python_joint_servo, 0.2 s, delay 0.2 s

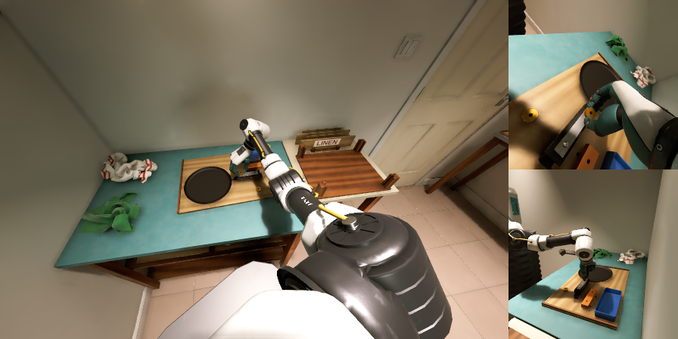R joints 42 25 58 57 -100 -85, 530 -345 875, 1 0 -100, 18 98 0, 18, tips 16 30 124, 24 63 125, 6 62 124, -10 43 56, -22 42 51. Torso joints 391. Base. Head -38 47. Camera 62 -55 1493, 53 -42 -74, -62 -79 1
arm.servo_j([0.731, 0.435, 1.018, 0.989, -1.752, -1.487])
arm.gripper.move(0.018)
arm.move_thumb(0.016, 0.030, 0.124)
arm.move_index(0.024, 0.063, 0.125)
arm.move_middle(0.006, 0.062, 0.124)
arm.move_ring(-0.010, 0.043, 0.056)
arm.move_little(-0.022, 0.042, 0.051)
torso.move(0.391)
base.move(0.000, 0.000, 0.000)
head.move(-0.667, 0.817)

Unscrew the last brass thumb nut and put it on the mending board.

arm.servo_j([0.693, 0.444, 1.079, 1.004, -1.720, -1.403])
arm.gripper.move(0.028)
arm.move_thumb(0.016, 0.026, 0.124)
arm.move_index(0.024, 0.068, 0.125)
arm.move_middle(0.006, 0.067, 0.124)
arm.move_ring(-0.010, 0.042, 0.056)
arm.move_little(-0.021, 0.041, 0.051)
head.move(-0.665, 0.816)
